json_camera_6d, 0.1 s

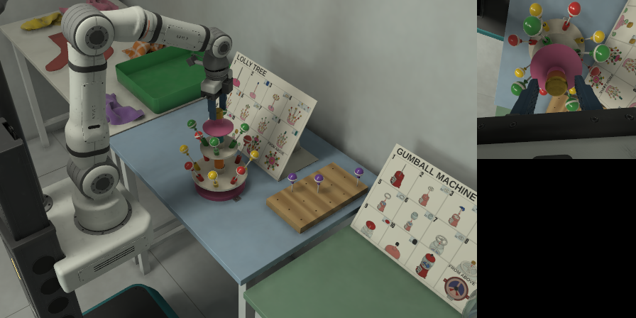R -62 -145 1583, 0 77 64, 45 -56 69, 52. Base. Camera 1191, 0 -77 -64
{"arm": {"position": [-0.062, -0.145, 1.583], "rotation": [-0.890, -0.291, 0.350, 0.455, -0.565, 0.689], "gripper": 0.052}, "base": [0.000, 0.000, 0.000]}

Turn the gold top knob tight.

{"arm": {"position": [-0.062, -0.153, 1.577], "rotation": [-0.891, -0.291, 0.350, 0.455, -0.565, 0.689], "gripper": 0.052}, "base": [0.000, 0.000, 0.000]}
